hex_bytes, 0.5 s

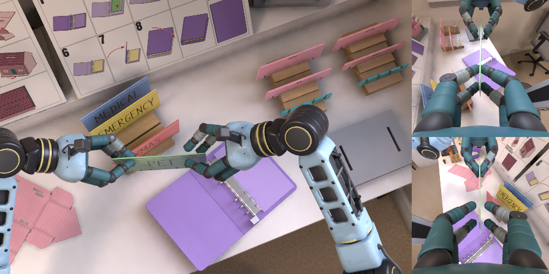R -9 1056 251, -80 60 -6, -5 3 100, 13, tips 19 -14 131, 19 15 131, -19 15 131, -19 -15 131. L -145 1063 243, 84 54 5, 7 -1 -100, 0, tips 19 5 130, 19 -6 131, -19 -6 130, -19 6 130. Base. Camera 1310, 1 96 26, 100 -1 0

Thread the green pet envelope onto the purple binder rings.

800800800800800800FFF8008748008007917FC8007917FC80086F7FC800800800800800800FFF800800800800800800800800800800800800800800800
